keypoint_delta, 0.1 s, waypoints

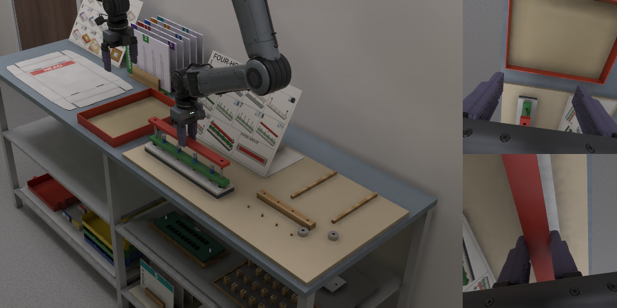R -119 1015 1708, 0 100 0, -74 0 -68, 30. L -357 880 1984, 0 100 0, 74 0 67, 94. Base. Camera 1145, 1 53 85, 100 -2 0

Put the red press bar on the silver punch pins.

R499500500480500480523500520 L500500500 B500500500
